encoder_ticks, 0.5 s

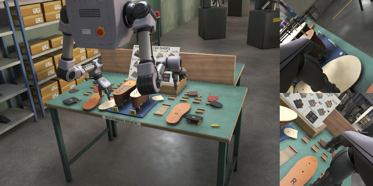R joints -38 15 135 10 -50 0, 306 -290 220, 16 0 -99, 97 18 15, 83, tips 15 -2 125, 25 96 126, 5 96 125, -11 40 66, -27 38 59. L joints -12 14 100 53 -94 -99, 275 244 69, 1 -4 -100, 21 98 -4, 56, tips 15 2 125, 25 -95 127, 5 -44 74, -11 -40 66, -27 -38 59. Torso joints 662. Base. Camera -1135 -812 837, 80 44 -40, 45 -89 -7
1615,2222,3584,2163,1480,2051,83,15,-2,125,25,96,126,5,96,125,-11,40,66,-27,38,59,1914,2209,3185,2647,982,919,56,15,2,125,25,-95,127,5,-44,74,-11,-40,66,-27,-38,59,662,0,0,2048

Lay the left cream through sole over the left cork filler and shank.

1614,2221,3584,2162,1481,2051,83,15,-2,125,25,96,126,5,96,125,-12,40,65,-27,38,59,1885,2208,3210,2645,981,942,59,15,4,124,25,-97,126,5,-44,75,-11,-40,66,-27,-38,60,662,0,0,2048
